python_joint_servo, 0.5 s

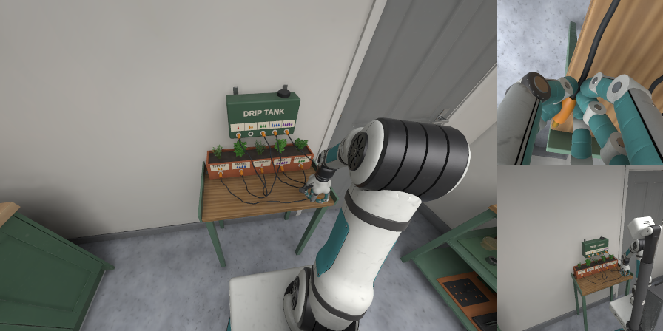R joints 27 13 122 -1 40 9, 461 -204 69, 6 -4 -100, 81 -58 7, 5, tips 0 -17 148, 14 -5 147, 4 1 149, -4 9 151, -24 -10 146. Torso joints 580. Base. Camera 24 174 732, 72 -10 -68, -14 -99 0
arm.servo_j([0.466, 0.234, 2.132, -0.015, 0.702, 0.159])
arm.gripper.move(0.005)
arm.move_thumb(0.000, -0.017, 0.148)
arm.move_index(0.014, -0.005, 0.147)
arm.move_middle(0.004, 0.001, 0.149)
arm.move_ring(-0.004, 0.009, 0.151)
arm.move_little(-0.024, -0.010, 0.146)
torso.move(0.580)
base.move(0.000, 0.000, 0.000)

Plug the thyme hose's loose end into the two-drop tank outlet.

arm.servo_j([0.427, -0.086, 2.210, -0.019, 0.924, -0.147])
arm.gripper.move(0.001)
arm.move_thumb(0.000, -0.007, 0.143)
arm.move_index(0.004, -0.002, 0.142)
arm.move_middle(-0.005, -0.006, 0.143)
arm.move_ring(0.004, -0.006, 0.142)
arm.move_little(-0.016, -0.005, 0.142)
